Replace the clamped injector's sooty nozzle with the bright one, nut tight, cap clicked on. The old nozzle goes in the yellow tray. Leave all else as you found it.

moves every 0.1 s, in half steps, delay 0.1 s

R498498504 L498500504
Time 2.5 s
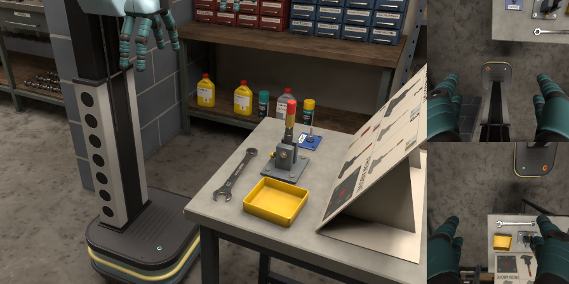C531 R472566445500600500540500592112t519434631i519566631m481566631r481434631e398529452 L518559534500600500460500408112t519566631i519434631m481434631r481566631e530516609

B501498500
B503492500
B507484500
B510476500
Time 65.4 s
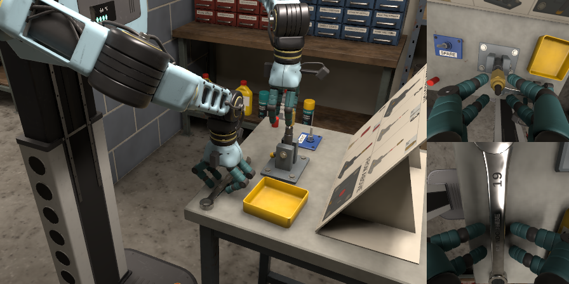C531 R508647441500600500590500456029t519478609i519523609m481523609r481477609e474552385 L543610463500600500460500408027t519521631i519479631m481479631r481521631e529545538

L516500513500644500500e501482507
L518498509500644500500e503486499
L520498504500644500500e503484497
L522498500500644500500
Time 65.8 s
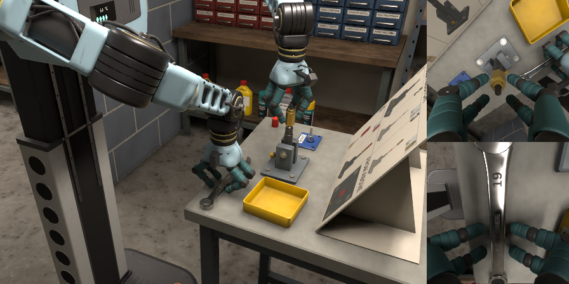C531 R508647441500600500590500456029t519478609i519523609m481523609r481477609e474552385 L546610466500600500405500469027t519521631i519478631m481479631r481521631e529543540

L521498496500640500500
L516498492500624500500
L510498491500602500500
L505498493501566498500
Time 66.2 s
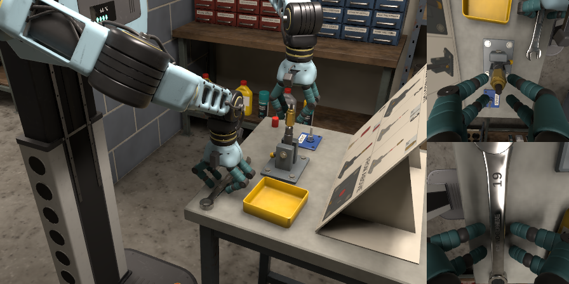C531 R508647441500600500590500456029t519478609i519523609m481523609r481477609e474552385 L550610466499600500412499548027t519521631i519478631m481479631r481521631e530542538

hold
hold
L498500499500502500500
hold
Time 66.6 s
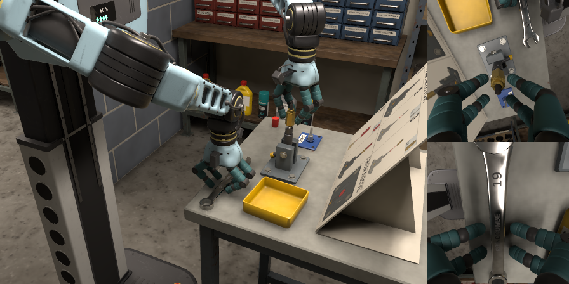C531 R508647441500600500590500456029t519478609i519523609m481523609r481477609e474552385 L551610465500600500429500571027t519521631i519478631m481479631r481521631e530541537

hold
hold
Lt500495500i500505500m500505500r500496500
hold
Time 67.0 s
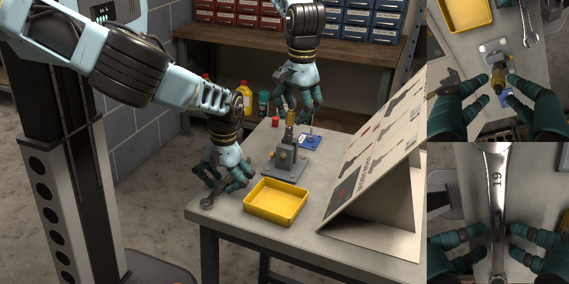C531 R508647441500600500590500456029t519478609i519523609m481523609r481477609e474552385 L551610465500600500430499571026t519521631i519479631m481479631r481521631e530541537

Lt500495500i500505500m500505500r500496500
Lt500495500i500505500m500505500r500496500
Lt500501500i500504500r500496500
Lt500491496i500514494m500513495r500487495
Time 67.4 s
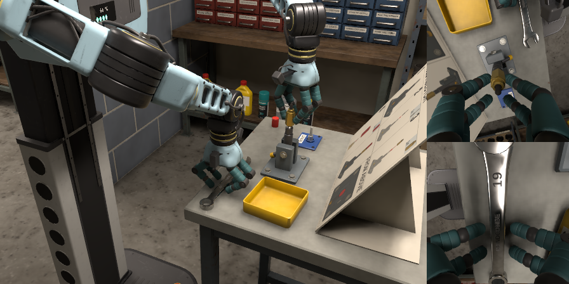C531 R508647441500600500590500456029t519478609i519523609m481523609r481477609e474552385 L551610465500600500430499571016t519516631i519484631m481485631r481516631e530541537

Lt500482491i500527486m500525487r500475487
L496498500498494499500t500478489i500532481m500529482r500472483
L492498503498468499500i500530483m500520487r500480488
L489496506500436500500i500530483m500520488
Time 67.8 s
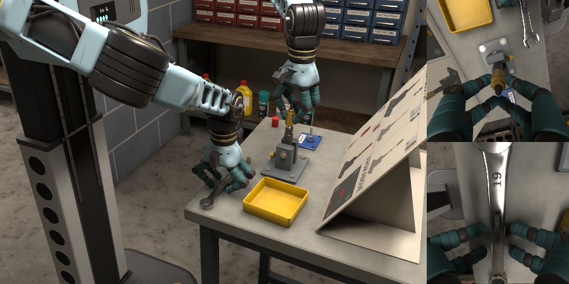C531 R508647441500600500590500456029t519478609i519523609m481523609r481477609e474552385 L551610465500600500428500570013t519515630i519486631m481495627r481506627e530541537

L484496508500402500500
L478496506500380500500t500480491
L475496503500368500500
L475496498500362500500
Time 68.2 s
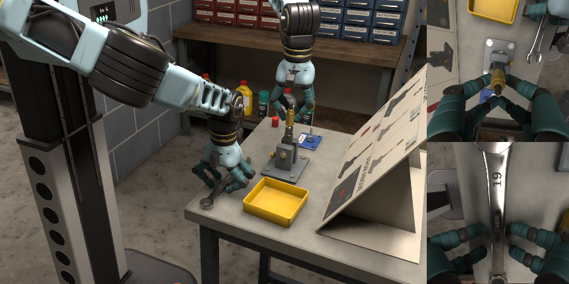C531 R508647441500600500590500456029t519478609i519523609m481523609r481477609e474552385 L548610466500600500402500521013t519514630i519486631m481495627r481506627e529542539

L476496495500362500500m500519488r500481489
L476496490500362500500
L479496487500362500500t500481492i500529484m500518489r500482490e502504490
L481496484500360500500
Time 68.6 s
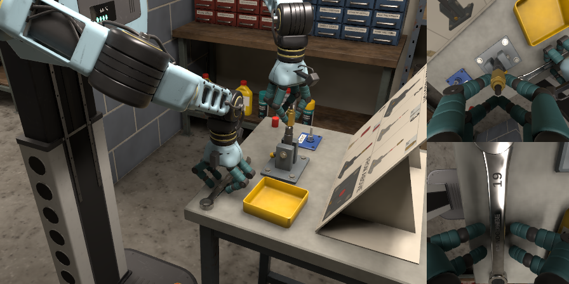C531 R508647441500600500590500456029t519478609i519523609m481523609r481477609e474552385 L545610465500600500417500444013t518514630i519486631m481495627r481506627e529544539

L484496481500360500500
L489496478500362500500t500482492i500528485m500517490r500483490
L494496478500362500500i500527486m500516491r500484491
L498498478501362498500t500483493i500526487m500515492r500485492
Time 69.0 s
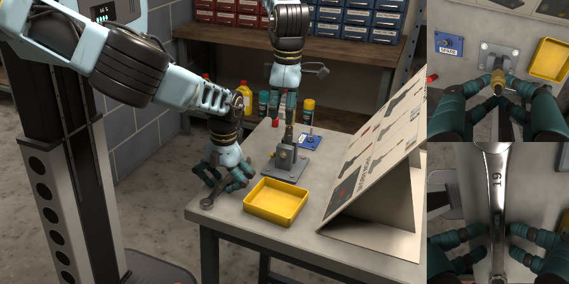C531 R508647441500600500590500456029t519478609i519523609m481523609r481477609e474552385 L543610462500600500484500401013t518514630i519486631m481495627r481506627e529545537

L503498477501362498500m500514492
L506496479501362498500t500484493i500525487r500486492
L511496483498362499500m500514492r500487493
L514496486498362499500t500485494i500524488m500513493
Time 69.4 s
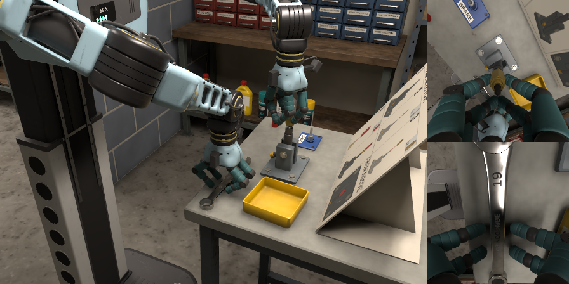C531 R508647441500600500590500456029t519478609i519523609m481523609r481477609e474552385 L544610458500600501561501420013t518514630i519485631m481495627r481506627e530548533

L515498489501362498500m500512493r500488494
L518496492501362498500t501486494
L519496497500362500500i500523488e501504487
L519496501500362500500i500523489m500511494r500489494
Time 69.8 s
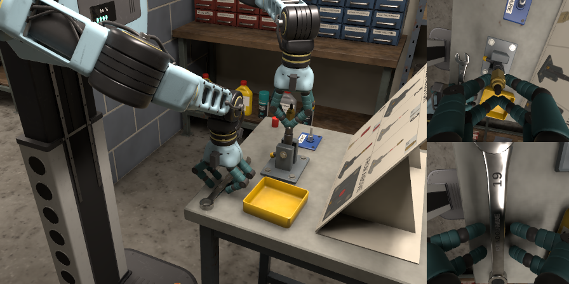C531 R508647441500600500590500456029t519478609i519523609m481523609r481477609e474552385 L547610457500600500599500489013t518514630i519485631m481495627r481506627e529550531

L517496505500370500500
L514496508501386498500
L508488507501422498500
L503474503
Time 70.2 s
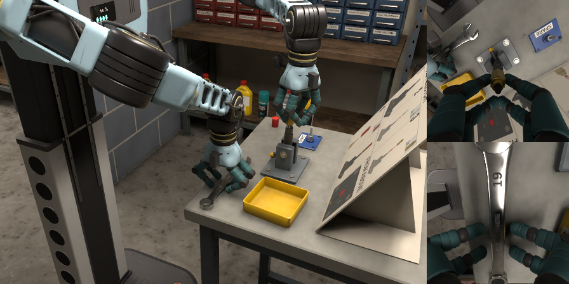C531 R508647441500600500590500456029t519478609i519523609m481523609r481477609e474552385 L550609457500600500581500558013t519514630i519485631m481495627r481506627e529551531

L497462501
L498452499
L498442499
L498434499
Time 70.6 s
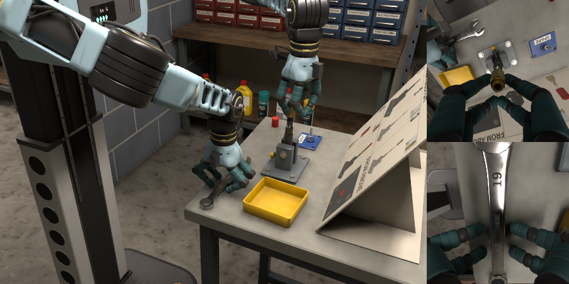C531 R508647441500600500590500456029t519478609i519523609m481523609r481477609e474552385 L551603458500600500574500567013t519514630i519485631m481495627r481506627e529549532

L496440500
L497454501
L497472501
L498486499
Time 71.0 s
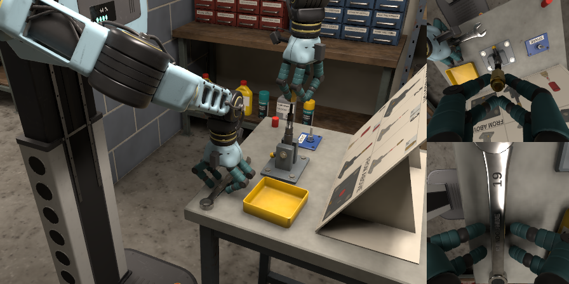C531 R508647441500600500590500456029t519478609i519523609m481523609r481477609e474552385 L550594458500600500575500567013t519514630i519485631m481495627r481506627e530545532

hold
hold
Lt499487495
hold
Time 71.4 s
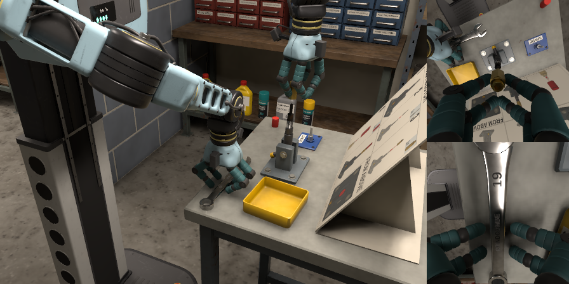C531 R508647441500600500590500456029t519478609i519523609m481523609r481477609e474552385 L551593458500600500575500567013t519514630i519485631m481495627r481506627e530545531

R497490501 L493500508
R498474499 L486500524
R496450498e505466489 L475502550
R493428495 L461506579
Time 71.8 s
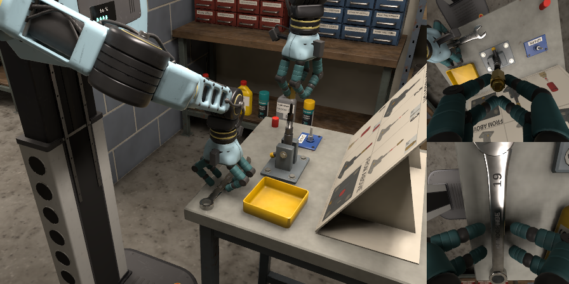C531 R508645441500600500590500456029t519477609i519523609m481523609r481477609e474552385 L550593460500600500575500567013t518515630i519485631m481495627r481506627e530545533

R484424481 L451522599
R468436461 L449548605
R453460440 L454576593501500503500
R445480428 L463600576
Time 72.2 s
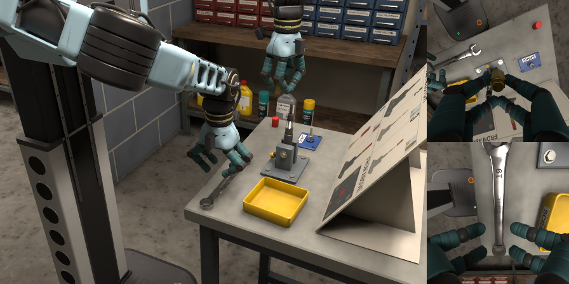C531 R505634437501600500590499456029t519477609i519523609m481523609r481477609e473544379 L542598476501600499575500567013t518515630i519485631m481495627r481506627e526546548

R444494425 L470616559
R448500431e456482448 L473624550
R456500443 L476622544
R465500458 L479616537
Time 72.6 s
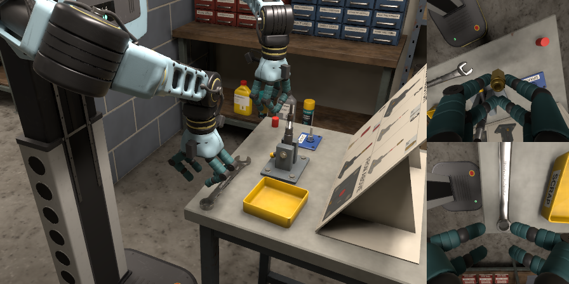C531 R497632425501600501590500456029t519477609i519523609m481523609r481477609e465540368 L538618486500600500575500567013t518515630i519485631m481495627r481506627e519550559

R476500475 L485604526
L491590516
L494570509e500518489
R499500497 L497550503
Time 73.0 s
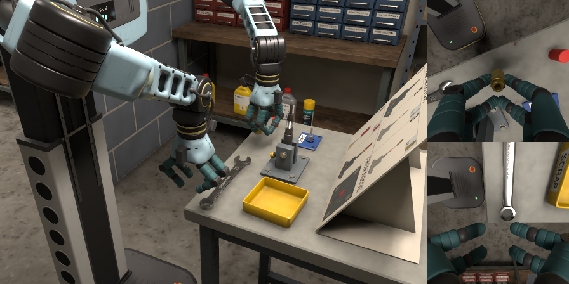C531 R493632421501600501590500456029t519477609i519523609m481523609r481477609e461538363 L535635490499600500575500566013t518515630i519485631m481495627r481506627e516555560

L497530501
R498498499
hold
hold
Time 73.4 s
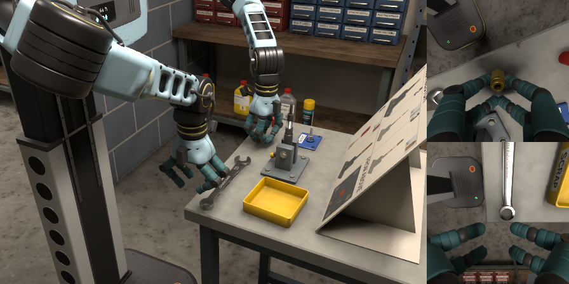C531 R493632421500600500590500456029t519477609i519523609m481523609r481477609e461538363 L535641491500600500575500566013t518515630i519485631m481495627r481506627e516557559

hold
Lt501490496i499517492m500508496r500492496
Lt500497499i500506498m500503499r500497499
Lt500501500i500499500m500499500r500501500
Lt500503500i500497500m500497500r500503500
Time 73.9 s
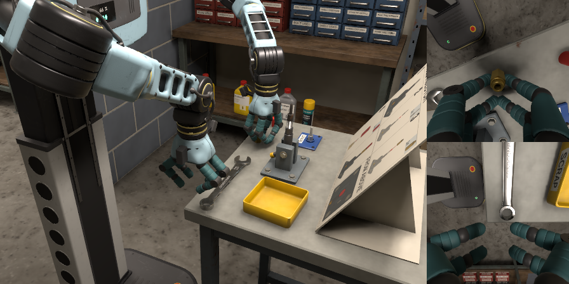C531 R493632421500600500590500456029t519477609i519523609m481523609r481477609e461538363 L535641491500600500575500567014t519515630i519485631m481495628r481506627e516557559

Lt500505500i500495500m500495500r500505500
L498496499t500506500i500494500m500489502r500509502
L498482499t500504501i500496500m500489503r500510503
L498460499m500490503r500509503
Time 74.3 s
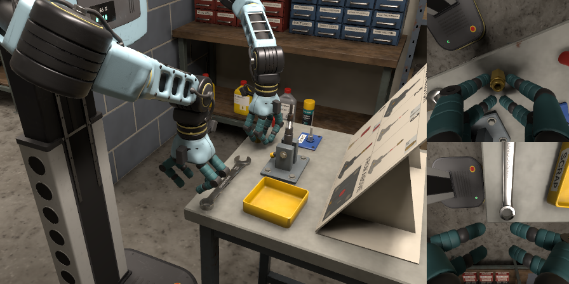C531 R493632421500600500590500456029t519477609i519523609m481523609r481477609e461538363 L535641491500600500575500567024t518520631i519480631m481489628r481511628e516557559

L499426497r500506502
L501400492m500496501r500504501
L506382479
L512374466
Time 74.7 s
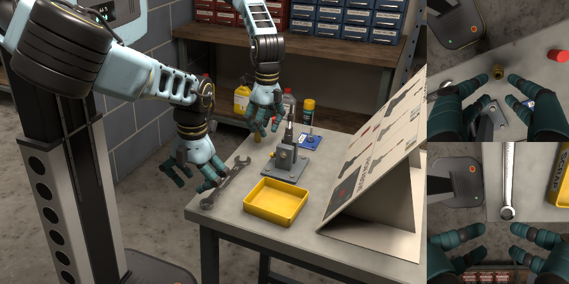C531 R493632421500600500590500456029t519477609i519523609m481523609r481477609e461538363 L536631490500600500575500567028t518522632i519478631m481480631r481520631e516553561

L518372456r500501500
L521374448
L524378441
L529384434e542472435
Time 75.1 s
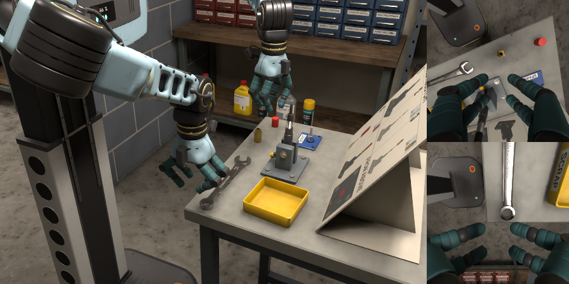C531 R493632421500600500590500456029t519477609i519523609m481523609r481477609e461538363 L538610484500600500575500567028t518522632i519478631m481479631r481521631e520548558

L535404419
L541430404
L541464400
L538494407
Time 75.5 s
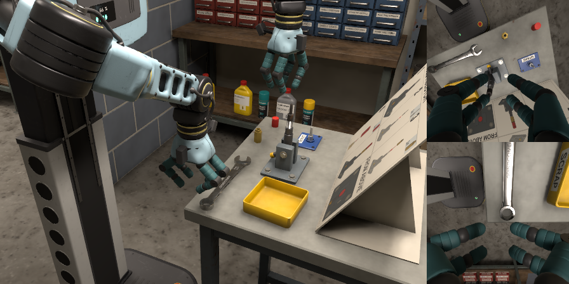C531 R493632421500600500590500456029t519477609i519523609m481523609r481477609e461538363 L544593471499600500575500567028t518522632i519478631m481479631r481521631e527545545

L527532433
L517560459
L507574483
L500572496
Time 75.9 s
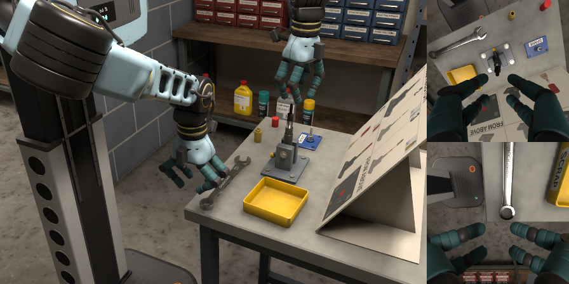C531 R493632421500600500590500456029t519477609i519523609m481523609r481477609e461538363 L550595458499600501575500567028t518522632i519478631m481479631r481521631e530546532

L497558501
L497542501
L497524501
hold
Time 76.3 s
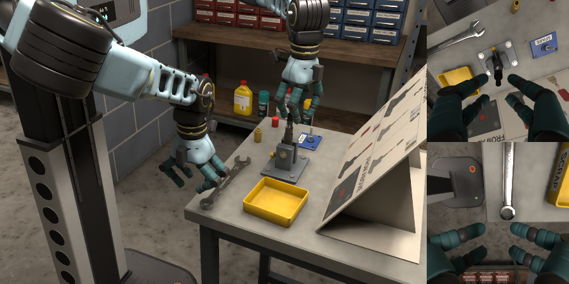C531 R493632421500600500590500456029t519477609i519523609m481523609r481477609e461538363 L550606458499600500575500567028t518522632i519478631m481479631r481521631e529550531

hold
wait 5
L499498502
hold
hold
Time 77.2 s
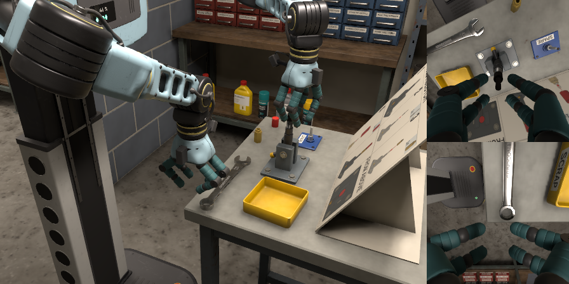C531 R493632421500600500590500456029t519477609i519523609m481523609r481477609e461538363 L550608458500600500575500567028t518522632i519478631m481479631r481521631e529551531

hold
Lt500493500i500506500m500505500r500494500
Lt500489500i500511500r500489500
Lt500494499m500506500
Lt500494499i500505500m500506500r500495500
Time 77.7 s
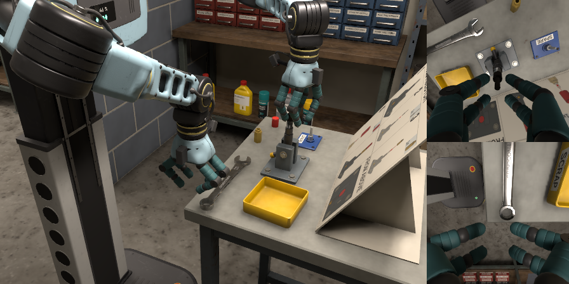C531 R493632421500600500590500456029t519477609i519523609m481523609r481477609e461538363 L551607458500600500575500567018t518516632i519482631m481482631r481517631e529551531

Lt500498500i500501500m500505500r500497500
Lt500495498i500508497m500507497r500494497
Lt500487494i500522489m500518491r500480490
Lt500480489i500532481m500527484r500472483
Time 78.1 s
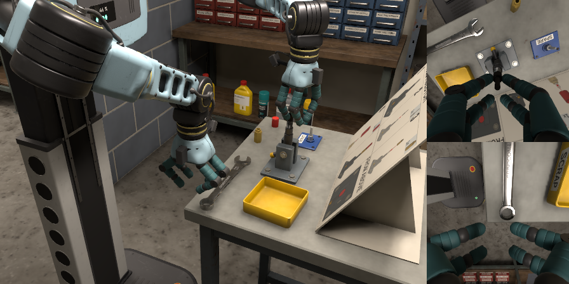C531 R493632421500600500590500456029t519477609i519523609m481523609r481477609e461538363 L551607458500600500575500567011t518513631i519486632m481488631r481510631e529551531

L497492501t500483491i500528484m500520488r500480488
L497484501t500483492m500518490
L498466499i500527485
L496454494i500529484m500519489r500481489
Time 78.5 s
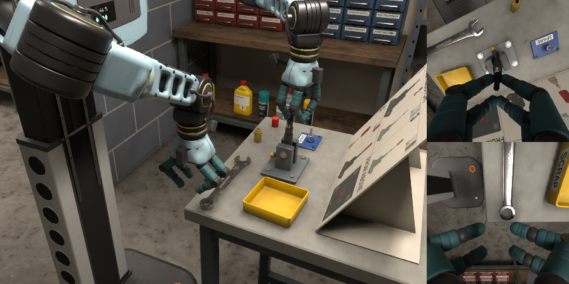C531 R493632421500600500590500456029t519477609i519523609m481523609r481477609e461538363 L551607458500600500575500567007t518511630i519488631m481493628r481504628e529550531

L488454476
L478464452
L467482422i500528485r500482489
L459500399
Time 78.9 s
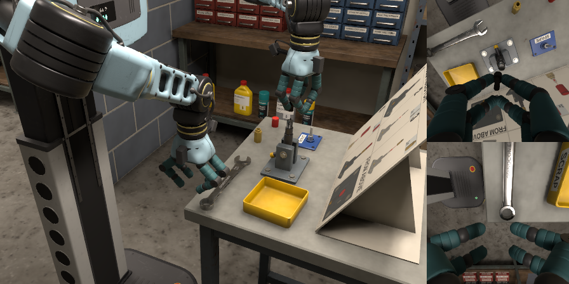C531 R493632421500600500590500456029t519477609i519523609m481523609r481477609e461538363 L549600455500600500575500567007t518511630i519488631m481493628r481504628e530548529

L456528391t500484492i500527485m500518490
L456554396
L460578408t500485493i500527486r500483490
L465592421
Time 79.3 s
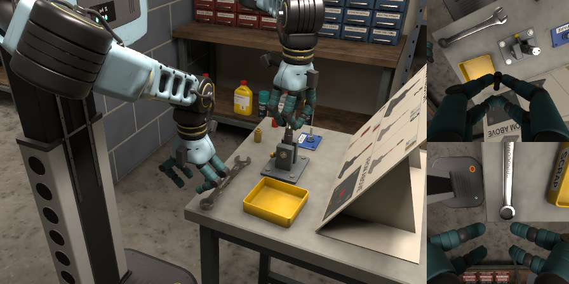C531 R493632421500600500590500456029t519477609i519523609m481523609r481477609e461538363 L543603437499600501575500567007t518511630i519488631m481493628r481504628e529550512

L472598435
L477596450
L484586465
L489574480m500517490
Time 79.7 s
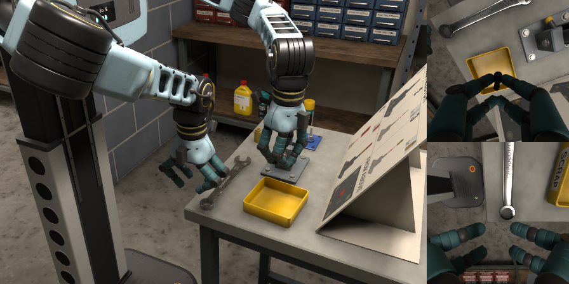C531 R493632421500600500590500456029t519477609i519523609m481523609r481477609e461538363 L538619425499600501575500567007t518511630i519488631m481493628r481504628e524556499

L495556491
L496540498
L499522502
hold
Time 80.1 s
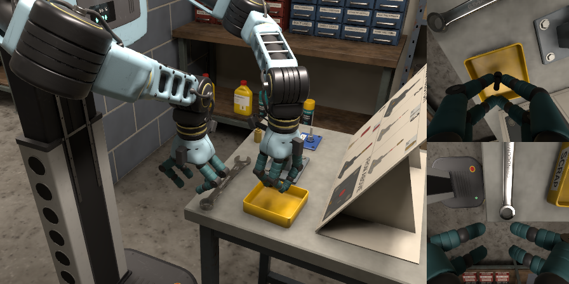C531 R493632421500600500590500456029t519477609i519523609m481523609r481477609e461538363 L537630422499600501575500566007t518511630i519488631m481493628r481504628e520560495

hold
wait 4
L498498504
hold
hold
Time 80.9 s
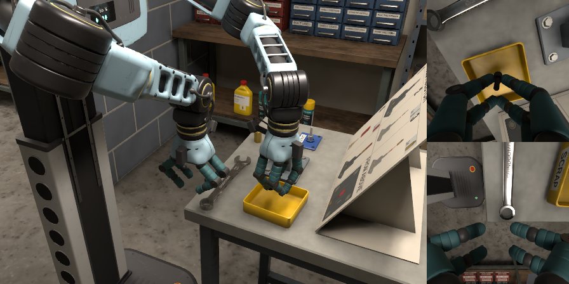C531 R493632421500600500590500456029t519477609i519523609m481523609r481477609e461538363 L537631422500600500575500567007t518511630i519488631m481493628r481504628e520560495

hold
L497512503
L497524503
L497538503
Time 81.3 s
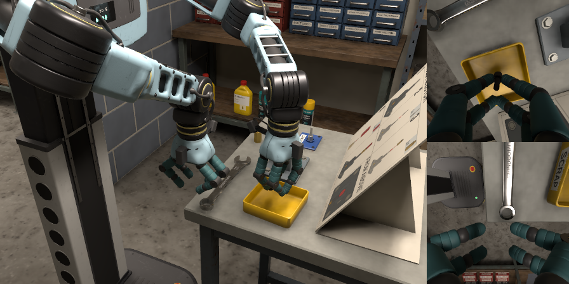C531 R493632421500600500590500456029t519477609i519523609m481523609r481477609e461538363 L537632422500600500575500567007t518511630i519488631m481493628r481504628e520560495

L499542502
L499538502
L499528502499500497500
L498516504
